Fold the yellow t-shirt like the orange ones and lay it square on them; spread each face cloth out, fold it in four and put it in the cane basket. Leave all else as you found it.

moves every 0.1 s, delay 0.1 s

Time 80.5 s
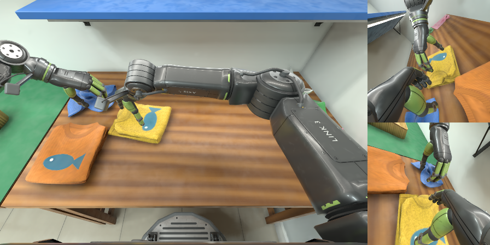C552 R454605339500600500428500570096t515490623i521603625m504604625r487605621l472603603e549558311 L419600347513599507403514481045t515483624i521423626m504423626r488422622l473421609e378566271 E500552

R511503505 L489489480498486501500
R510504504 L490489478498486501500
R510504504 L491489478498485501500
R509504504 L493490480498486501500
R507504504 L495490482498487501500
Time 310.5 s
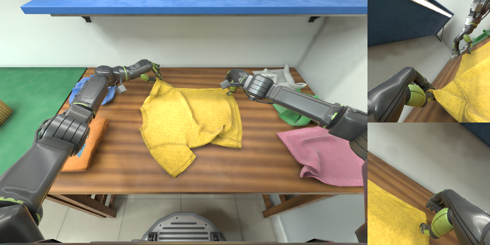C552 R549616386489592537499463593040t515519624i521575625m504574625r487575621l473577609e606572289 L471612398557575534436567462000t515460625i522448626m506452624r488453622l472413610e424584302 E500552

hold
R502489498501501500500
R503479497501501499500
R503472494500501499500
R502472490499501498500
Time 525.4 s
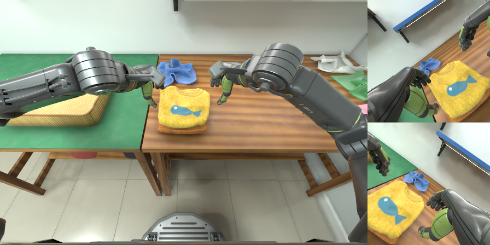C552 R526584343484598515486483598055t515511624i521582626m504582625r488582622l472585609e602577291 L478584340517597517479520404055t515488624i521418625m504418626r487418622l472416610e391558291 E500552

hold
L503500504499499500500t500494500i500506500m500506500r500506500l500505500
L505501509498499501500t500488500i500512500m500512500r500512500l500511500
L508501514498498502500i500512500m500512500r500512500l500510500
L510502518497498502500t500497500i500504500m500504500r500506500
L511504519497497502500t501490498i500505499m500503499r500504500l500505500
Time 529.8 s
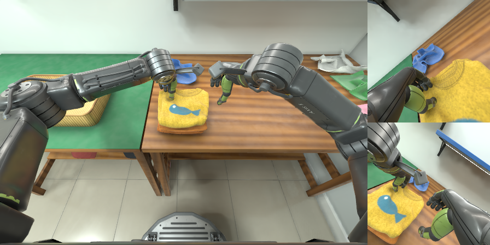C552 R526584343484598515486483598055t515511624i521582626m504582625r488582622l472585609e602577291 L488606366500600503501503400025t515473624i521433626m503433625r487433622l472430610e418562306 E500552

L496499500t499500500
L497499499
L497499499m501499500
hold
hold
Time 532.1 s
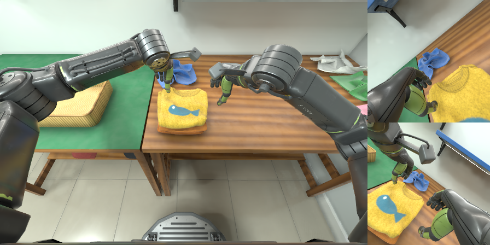C552 R526585343484598515486482597055t515511624i521582626m504582625r488582622l472585609e602578290 L485594367501600504500504400041t515481624i521425626m504425625r487425622l472423610e415556306 E500552

L487485505502504497500
L487488505502505497500
L489490505501504498500
L492493504501503499500
L495496502501502499500
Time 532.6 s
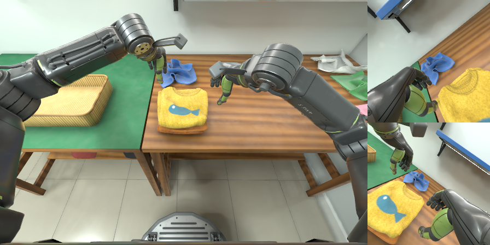C552 R526584343484598515486483597055t515511624i521582626m504582625r488582622l472585609e602578291 L479587370505600506493506400041t515481624i521425626m504426625r487425622l472423610e410554303 E500552

hold
hold
hold
B504497502
B514489505
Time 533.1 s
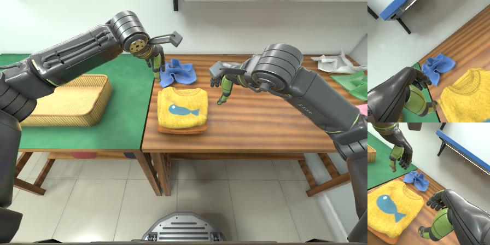C552 R526584343484598515486483598055t515511624i521582626m504582625r488582622l472585609e602578291 L478586371506600507491507401041t515481624i521425626m504426625r487425622l472423610e408554303 E500552

B526479510
B535471514
B539469515
R502500501 B536472513
B526479510
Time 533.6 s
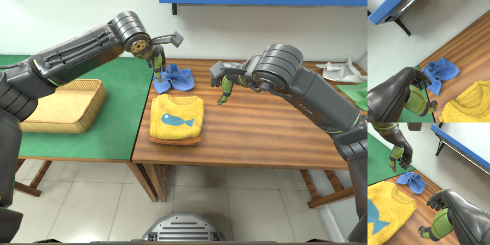C552 R526585343484598515486483598055t515511624i521582626m504582625r488582622l472585609e602578290 L478586371506600507491507401041t515481624i521425626m504426625r487425622l472423610e408554303 E500552

B513489505
R496495493501500500500
hold
hold
hold
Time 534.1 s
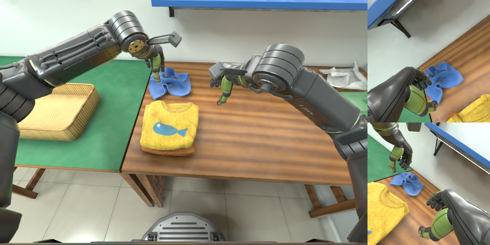C552 R526584342484597516486482597055t515511624i521582626m504582625r488582622l472585609e602578291 L478585370506600507491508401041t515481624i521425626m504426625r487425622l472423610e408554303 E500552

R502502504
hold
hold
R499498497
hold
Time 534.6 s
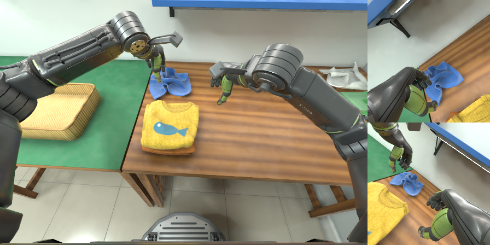C552 R526585343484597515486483598055t515511624i521582626m504582625r488582622l472585609e602578290 L478586370506600507491507401041t515481624i521425626m504426625r487425622l472423610e408554303 E500552

Rt500503500i500498500m500498500r500498500l500497500
R498499505499499500500t500505500i500495500m500495500r500495500l500494500 L499499501
R495499511499498500500t500505500i500495500 L496499502499501500500
R491500518498496499500t500505500i500495500m500495500r500495500l500495500 L493500504498503499500
R489502525497494499500t500504500i500496500 L491501505497504499500
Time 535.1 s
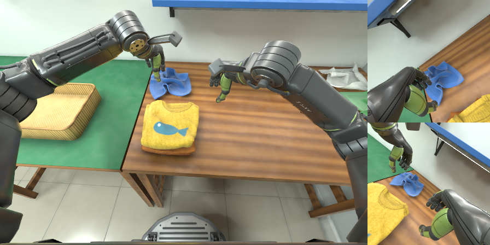C552 R525584345483598514485483597047t515515624i521578626m504578625r488578622l472579609e600578291 L477586371506600506490507401041t515481624i521425626m504426625r487425622l472423610e408554303 E500552

R487503528496494499500t500507500i500496500 L491502506497503499500
R487504527497494499500t500499500i500499500 L491503506497503499500
R486506526497495500500t500500501 L492504506497503499500
R487507524497495500500t500499500 L493504505497503500500
R487508523498495499500 L494505504498502500500
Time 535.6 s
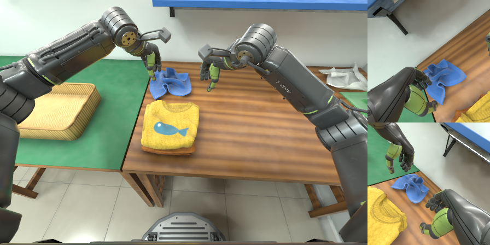C552 R518587359484599505474491596040t515519624i521574626m504575625r488576622l472577609e592576298 L473588374508600500484501401041t515481624i521425626m504426625r487425622l472423610e407555302 E500552

R487509521498495499500 L494506503498502499500
R487510519498496499500 L494507502498501499500
R487510519499496499500e479502508 L495508502498501499500
R487511518499496500500 L497510501
R486513516498496500500 L497512501499500499500
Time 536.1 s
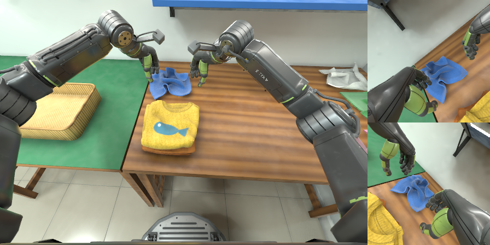C552 R511593371486599499465496594040t515520624i521574626m504575625r488576622l472577609e581575303 L470592376509599495481497402041t515481624i521425626m504426625r487425622l472423610e407557302 E500552

R486515515499497499500 L497517501499500499500
R487519513499497499500 L498522500499500498500
R488520511499497500500 L498524500
R489519509500498500500 L499523500499500499500
R492515507500499500500 L500519499
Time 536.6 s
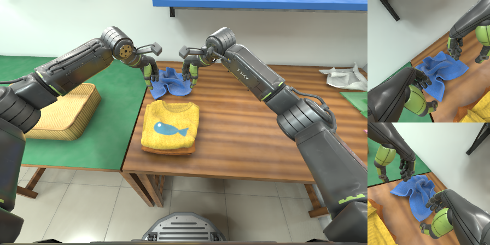C552 R504603379487599494459500591040t515520624i521574626m504575625r488576622l472577609e571575306 L469603377512599493481495402041t515481624i521425626m504426625r487425622l472423610e406563300 E500552

R495510504500499500500 L501514499500500499500
R497505501 L500507499e500501500
hold
hold
hold
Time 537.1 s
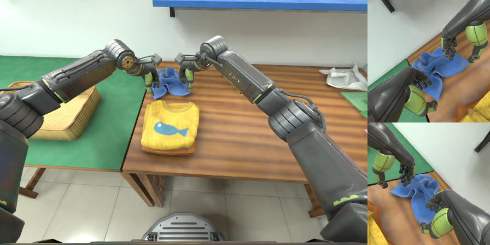C552 R501608382487599494458500591040t515520624i521574626m504575625r488576622l472577609e567576306 L468610377513599492481495402041t515481624i521425626m504426625r487425622l472423610e406565300 E500552

hold
hold
R501498500 L501498499
L502498499
R501498499
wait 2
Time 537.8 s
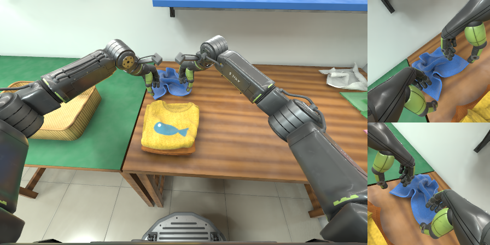C552 R501608382487599494458500591040t515520624i521574626m504575625r488576622l472577609e567576307 L469610377513599492481495402041t515481624i521425626m504426625r487425622l472423610e406565300 E500552

hold
R500502499 L500501499
R500506499 L501505499
R500510499 L501509499
R500513499 L501511499
R500514499 L501511500
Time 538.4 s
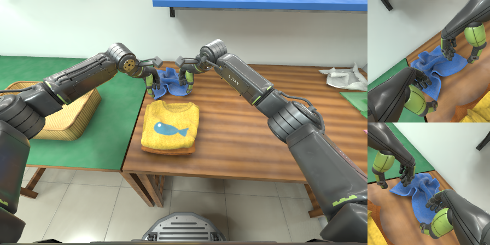C552 R501612382487599494458500591040t515520624i521574626m504575625r488576622l472577609e567577306 L469613377513599492481495402041t515481624i521425626m504426625r487425622l472423610e406567300 E500552

R500514499 L501511500
R500514499 L501511499
R500513499 L501510499
R500510499 L501508499
R500508499 L501507499
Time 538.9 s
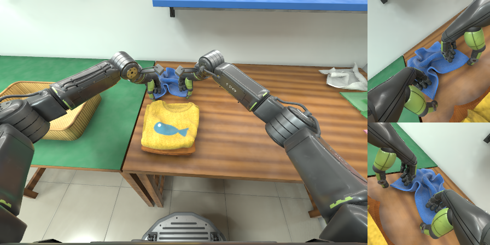C552 R501619382487599494458500591040t515520624i521574626m504574625r488575622l472577609e567581305 L469619378513599493481495402040t515481624i521425626m504426625r487425622l472423610e407570300 E500552

R501508498 Lm501499501
R501506498
Rm500501502 L500504499
R501505499 Lm500498502
hold
R501505498 L500503498m500497502
R501504498r499500500
Rm500502502 Lm500496501
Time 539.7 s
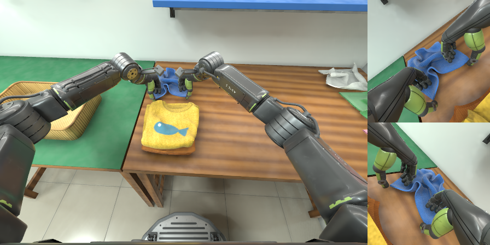C552 R500620383487599496458498591039t515520624i521574626m504573625r488574622l472577609e567581306 L469619378513599494481496402039t515481624i521426626m504427625r487426621l472423610e407570300 E500552

L500503498i500500499
Rm500503502r500501500 Lr500498501
Lm500496502
L500502499
Li500500501m500496502
Rm499504502
Lr500499500
Lm500495501
R501504499t500505500i500494500m500496501r500495500l500495500 Lt500495500i500506500m500504501r500505500l500504500
Rm500495500 L501503500m500505500
R501504500i500494500r500495500l500495500 L501503501i500506500m500505500r500506500
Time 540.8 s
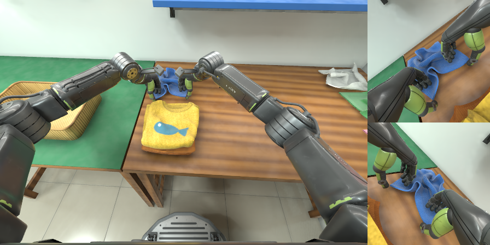C552 R500619383487599496458498591037t515520624i521573626m504573625r487574622l472575609e567581306 L469619378513599493481496402038t515480624i521427626m504427625r488426622l472424610e407570300 E500552

R501504500t500504500i500494500m500495500r500495500l500495500 Lt500496500i500506500m500505500r500506500l500504500
Ri500494499r500495500l500495500 L500503499t500496500i500506500m500505500r500506500l500504500
R501503499t500504500i500494500m500496501r500495500l500495500 L500502499t500496500i500506500m500504500r500506500l500505500
R501504500t500504500i500495500m500496501r500495500l500495500 L501502500t500496500i500506499m500504500r500506500l501506500
R501504500t500504500i500496500m500496501r500495500l501495500 L501503500t500496500i500506500m500504501r500506500l501506500
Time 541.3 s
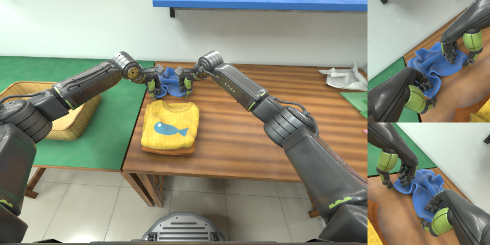C552 R500619383487599495457499590023t515527624i521563625m504566625r487566622l472567609e566581306 L469619379513599493481496402022t515474624i521437626m504435625r488435622l472431610e408570300 E500552

R501504499t500504500i500494500m500496501r500495500l501495500 L501503500t500496500i500506500m500504501r500506500l500506500
R501504499t500504500i500494500m500496501r500495500l500495500 Lt500496500i500505500m500504501r500506500l500506500
R501504500t500504500i500494500m500496501r500495500l500495500 L500503499t500495500i500506499m500504500r500506500l500506500
R501504500t500504500i500494499m500496500r500495500l500495500 L500503500t500495500i500506500m500504501r500506500l500506499
R501504499t499505500i500494499m500496500r500495500l500495500 Lt500494500i500505500m500504501r500506500l500506499
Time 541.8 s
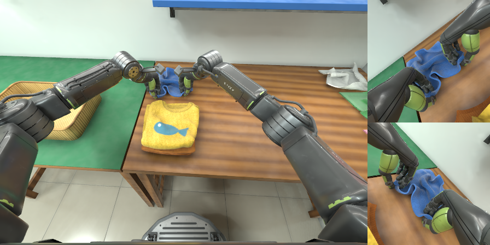C552 R500619384487599495457499590010t516533624i521556626m504559625r487559622l472559609e564580306 L470619380513599493481496402010t515468625i521445626m504442625r488444622l472441610e409570301 E500552

R501504499t499505500i500494499m500496501r500494500l500495500 L500503499t500494500i500506499m500504501r500506500l500506500
Rt499506500i500494499m500497501r500494500l500495500 Lt500493499i500506498m500505500r500506499
Ri500494498m500496500r500494500l500495500 L500503498t500496499m500505500l500505500
Rt499503499m500496501r501494500 Lm500503500
Ri499497499m500496500 Lt501481494i498510497m500504498
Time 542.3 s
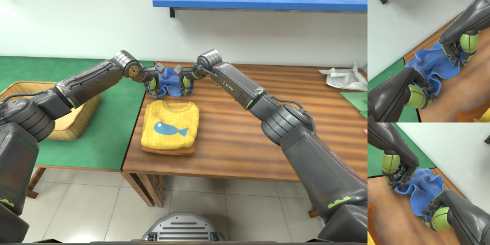C552 R499619385487599495457499590004t516534626i522552626m504554625r487551622l472551609e564580306 L470619381513599493481496402003t515467626i522449626m504447626r487453621l472449609e409570301 E500552

Rt500513496i498496498m500500499 Lt503466485i497517492m500507495
Rt502530489i498488495m500497497 Lt506454475i497524487m501510493
Rt504542479i498480490m501493495
Rt506545475i497476488m501491495 Lt505459477i496526487m500506497
hold
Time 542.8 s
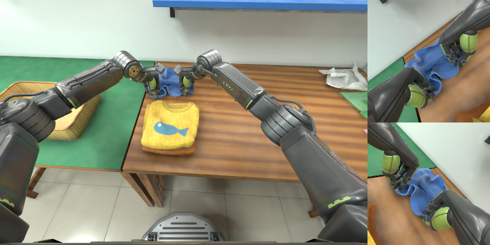C552 R499619385487599495457499590001t516537625i522552626m504552624r488547622l472549609e564580306 L470619381513599493480495402000t515461624i522447626m505453622r487453621l472451609e409570301 E500552

hold
Li496530485
Rt505543475i497474487m501490495
Lt506473483i496526487
hold
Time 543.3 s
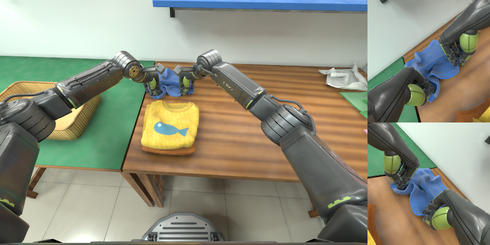C552 R499619385487599495457499590000t516538625i522552626m505552624r488547622l472549609e564580306 L470619381513599493481495402000t514449620i522449626m504455621r488454621l472451609e409570301 E500552

hold
R505499497 L500497498
R508495496500501500500e511496500 L501493498501500500500t506473482
R512489495501502501500e518493500 L502488498503501500500m501505498
R515482494501503501500m499489495e519493499 L504483497503502500500
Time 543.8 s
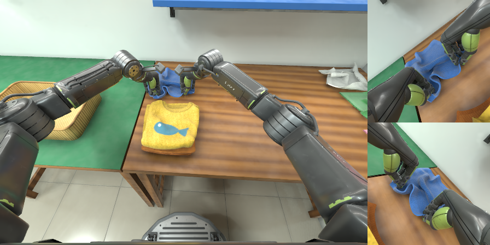C552 R501619384487599495458499591000t516539625i521552626m506553624r488547622l472549609e566579306 L470618380513599493481496402000t514449620i522449626m503454622r487453621l472451609e409570301 E500552

R516481493501503501500e518495498 L505482496503502499500
R517483493501503501500 L506484497503503499500t506473483i496525487
R517485493 L507486498502503500500
R518486494501502500500 L508486498502503500500
R519487494501503500500 L509487497502503499500
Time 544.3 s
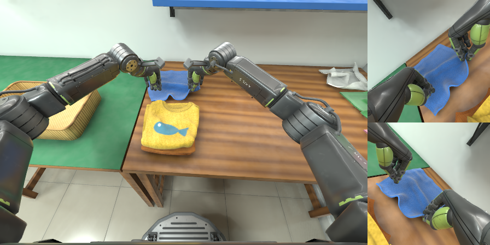C552 R509610381486599498462497593000t516539625i521552626m504553625r488547622l472549609e577576304 L472610379513599498476501403000t514449620i522450626m503454622r487453621l472451609e408567301 E500552

R519487493501503500500 L509487497502503499500t506478487i497519490m502504499r500496501l501496500
R519487492501502500500 L511487497502503499500t502495497i499509496m501499501
R520488493500502501500 L512488496502503500500t501499499i499506498m501499502
R521489493500503501500 L513490496501503500500t500498498i499508498m500499501
R521491493 L513491497501503500500t498506501i499503499m499496502
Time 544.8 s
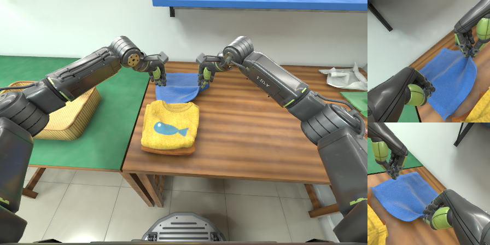C552 R519604378485599500467495594000t516539625i521552626m504553625r488547622l472549609e587575301 L478604378514599501471505404000t515450620i524447626m504454623r487450622l473448609e408565301 E500552

R520492493501502500500 L512492497501503500500t498506500i499503499
R518494494500502500500 L511493497501503499500i499502499
R513495495 L509495498501503499500t498505501
R509497496500501500500 L506497498t498505501
R505498497 L503498499500501500500i500501500m499495503
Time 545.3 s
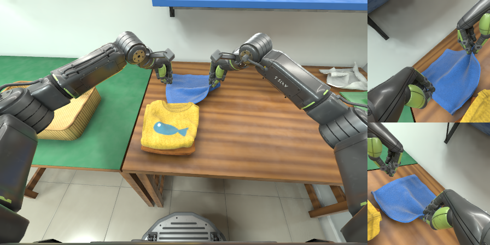C552 R529600375485599501470494595000t516539625i521552626m504553625r488547622l472549609e594574297 L484600377515599501465506406000t515453620i523448626m504455622r487450622l473447609e411565303 E500552

L501498499
hold
hold
hold
Lt499501501
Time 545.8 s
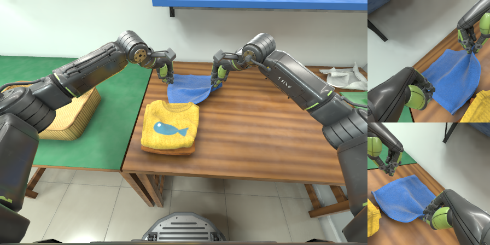C552 R530600374485599501471494596000t516539625i521552626m504553625r488547622l472549609e596574296 L485600377515599501465506407000t514457620i523448626m503450625r487450622l473447609e412564303 E500552

L499499499i500501500m500501500
R499499499 Lt500487495i499509497m501504498
Lt502474486i497517492m501509495
Lt502480490i498512495m501507496
Lt501490496i501506498m502504498
Lt502499499i505501500m502503499
R501500498 L502501498500499500500t499507501i500495501m502501499
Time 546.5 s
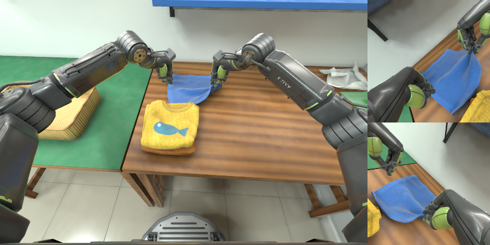C552 R530600374485599501471494596000t516539625i521552626m504553625r488547622l472549609e595574296 L485600377515599501465506407000t513452619i524453625m503449626r487449622l473447609e412564303 E500552

R502503495 L505504497501498501500
R505507492501501500500 L510508496501496501500
R507512489 L514512495501495502500m500501500
R508514488501502500500 L514515495501495502500t499502501e511503504
R507515489 L510516497501495501500
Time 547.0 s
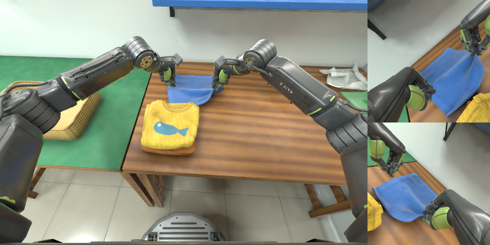C552 R532604372485599502472493596000t516539625i521552626m504553625r488547622l472549609e599576294 L488604376513599503469507405000t512456619i523453625m504450625r487449622l473447609e414566304 E500552

R505515489500502500500 L506516498501496501500
R504517490500502500500e505512491 L502517498500497500500
R504516492500502500500 L500516499500497500500
R503514493500502500500 L499515499
R502511495500502500500 L500511499500499500500
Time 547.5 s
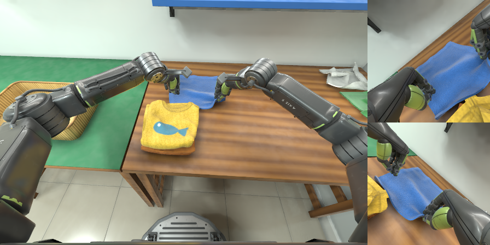C552 R535614366485599503476493597000t515539625i521552626m504553625r488547622l472549609e603581288 L491614375512599504477507403000t512456620i523453625m503450626r487449622l473447609e417571304 E500552

R501509496 L500508499500499500500
R500505497 L500505499
L499502499
hold
Lt501496499i500503499m500503498r500504499l500504500
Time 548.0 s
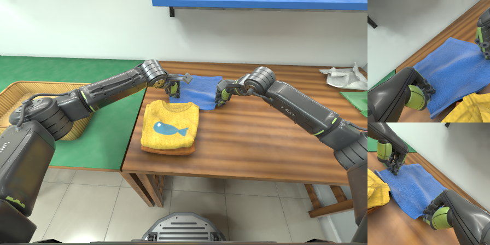C552 R536617365485599504477493597000t515539625i521552626m504553625r488547622l472549609e603582286 L491618375511599504478507403000t512456620i523453625m503450626r487449622l473447609e418572304 E500552

Lt503481492i498511495m501507496
R500500499 Lt506469483i497518491m501511494r500503500l500503500
Lt506469483i495515492
R499501499 L500500500m503511494
R499501500 Lt506477486i498517490
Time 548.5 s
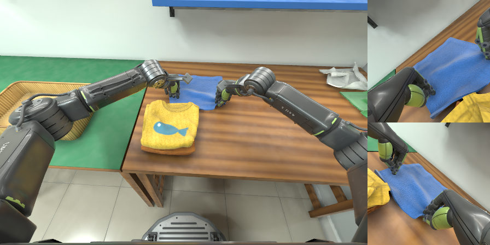C552 R536618365485599504477493597000t515539625i521552626m504553625r488547622l472549609e603583286 L491618375511599504478507403000t512446617i521456623m502451625r487453622l473451609e418572304 E500552

R499501500 L500500499t507478486i499518490
R499501499 L499500499
R502501499 L503500499t507478486i498517490
R507501499 L508500500t507477487i498518490
R515501500 L516500500
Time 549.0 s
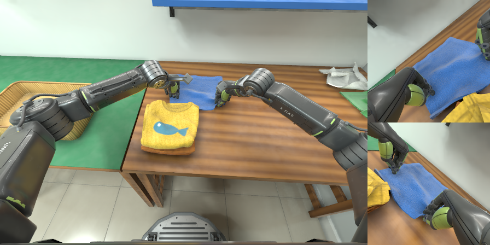C552 R536618365485599504477493597000t515539625i521553626m504553625r488547622l472549609e603583286 L492618376511599504478507403000t512445617i520457623m502450625r487453622l473451609e418573304 E500552

R523501500 L522500500
R527501500 L526499500t507478486
R528501500 L527498500t507477485
R527502499500501499500 L527498499
R527503498 L526498499
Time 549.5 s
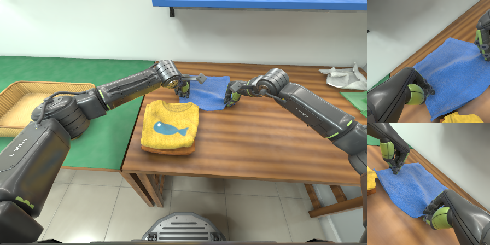C552 R548619366485599504477493597000t515539625i521553626m504553625r488547622l472549609e609581282 L504618376511599504478507403000t513444618i521455624m502450626r487453622l473451609e428573307 E500552

R527503498 L526498499t507478485
R528504497 L527498498
R529504496 L528498497
R531504496499500500500 L529499497
R532505495 L530500496
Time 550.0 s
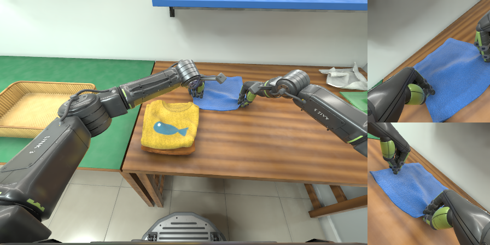C552 R562619365485599505477492597000t515539625i521553626m504553625r488547622l472549609e616578275 L519618376511599504478507403000t513444618i521455624m502450626r487453622l473451609e442573309 E500552

R531505494 L530500495
R529505493 L527499495
R526506493 L524499495
R522505491 L520500492
R517505487 L515500489
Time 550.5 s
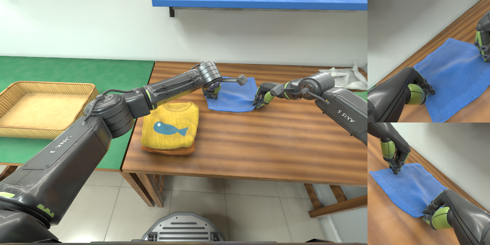C552 R577619363485599505477492597000t516539625i521553626m504553625r488547622l472549609e621575268 L534618374511599504478507403000t513444618i521455624m502450626r487453622l473451609e456572308 E500552

R512505481 L511500483
R509505474 L509501475
R506505468 L505501471
R502504467 L501501470
R499504468 L499501471
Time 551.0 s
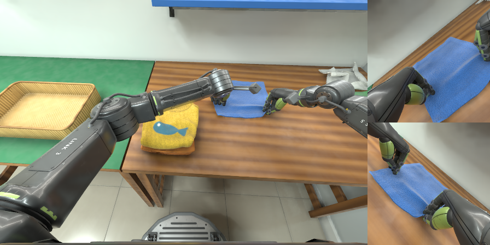C552 R584619353485599505477492597000t516539625i521553626m504553625r488547622l472549609e627570258 L541618363512599505478507403000t512444618i521455624m502450626r487453622l473451609e457575307 E500552

R497504470 L498501472
R497504470 L498502472
R497503470 L497502472
R497503470 L497502472
R497503470 L497502472
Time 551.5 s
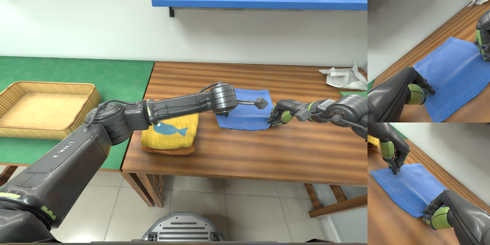C552 R584619338486599505477492597000t516539625i521553626m504553625r488547622l472549609e631562246 L540618348512599505478508403000t513444618i521455624m502450626r487453622l473451609e453579307 E500552

R497503470 L497502472
R497503470 L497503471
R497503471 L498503472
R497503474 L498502476
R497503478 L498502480
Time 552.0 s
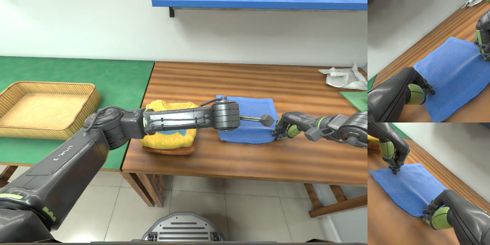C552 R583619324486599505477492597000t516539625i521553626m504553625r488547622l472549609e633551236 L539618334512599505478508403000t513443618i521455624m502450625r487453622l473451609e451582306 E500552

R497502484 L498502485
R498502489 L498502490
hold
hold
hold
